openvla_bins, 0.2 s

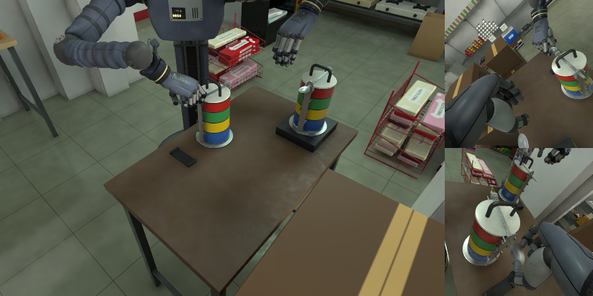R -101 -135 932, 8 64 77, 100 -3 -8, 15, tips 17 26 106, 17 68 109, 6 45 63, -10 42 57, -21 39 55. L 181 -266 876, -7 77 64, 70 -42 58, 26, tips 15 -26 124, 21 -68 126, 4 -67 125, -12 -68 122, -28 -70 109. Camera 734, 0 -73 -69

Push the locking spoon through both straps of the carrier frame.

129 128 128 128 128 128 2 127 127 128 128 129 129 128 128 128 128 128 128 128 128 128 128 128 128 128 128 128 68 128 128 128 128 128 128 128 128 128 128 128 128 128 128 128
